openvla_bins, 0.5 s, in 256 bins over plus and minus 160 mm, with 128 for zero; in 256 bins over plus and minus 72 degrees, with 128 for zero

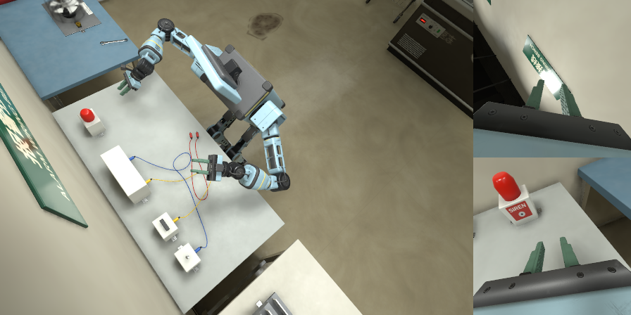R -656 -380 1478, -78 55 31, -46 -83 31, 32. L -172 33 1062, -80 -13 -58, -7 99 -12, 32. Base. Camera 2186, 13 -42 -90

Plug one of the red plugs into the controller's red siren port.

128 128 128 128 128 128 73 104 75 140 67 112 114 74 128 128 128
